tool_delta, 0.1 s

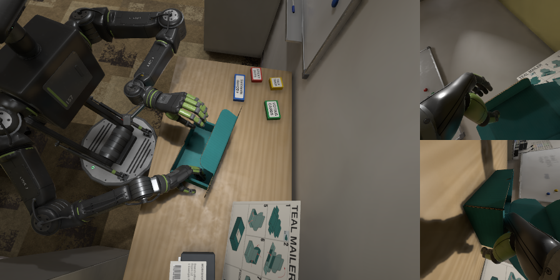R -20 854 164, 67 68 -30, 40 1 92, 35, tips 15 21 124, 21 72 125, 4 72 125, -12 72 122, -27 74 109. L -17 632 308, 79 49 -37, -45 87 20, 50, tips 14 -15 124, 21 -79 125, 4 -79 125, -12 -79 122, -27 -82 109. Base. Camera 1689, 4 93 37, 100 -4 0

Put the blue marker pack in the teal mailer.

R501500498500500500500t500500500i500500500m500500500r500501500l500500500 L500499500500500500501t500500500m500500500r500500500l500500500
